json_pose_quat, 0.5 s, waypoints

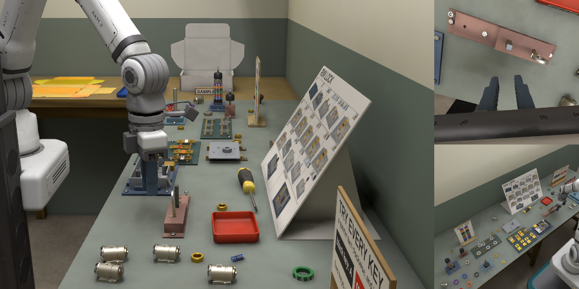R -271 -389 74, 0 0 -100, -94 -35 0, 23. Base. Camera -1228 -494 452, 96 -3 -29, -3 -100 0
{"arm": {"position": [-0.271, -0.389, 0.074], "rotation": [0.000, -0.823, 0.568, -0.002], "gripper": 0.023}, "base": [0.000, 0.000, 0.000]}

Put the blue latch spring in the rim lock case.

{"arm": {"position": [-0.270, -0.389, 0.074], "rotation": [0.000, -0.823, 0.568, -0.001]}, "base": [-0.004, -0.001, -0.013]}
